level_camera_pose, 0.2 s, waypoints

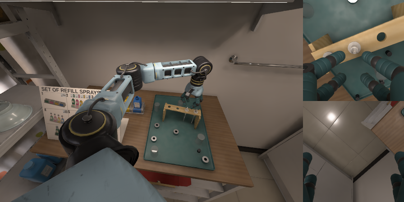R 503 253 40, 0 100 0, -58 0 82, 112, tips 19 -66 131, 19 66 131, -19 66 131, -19 -66 131. L 213 450 460, 0 100 0, -77 0 63, 22, tips 18 19 131, 19 -19 131, -19 -19 131, -19 19 131. Base. Head 55 43. Camera 607, 0 68 73, 100 0 0
R626563260500600500442500582112t500500500i500500500m500500500r500500500 L553612365500600500423500563022t500500500i500500500m500500500r500500500 B500500500 E500500

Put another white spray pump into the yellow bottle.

L553617365500600500423500563022t500501500
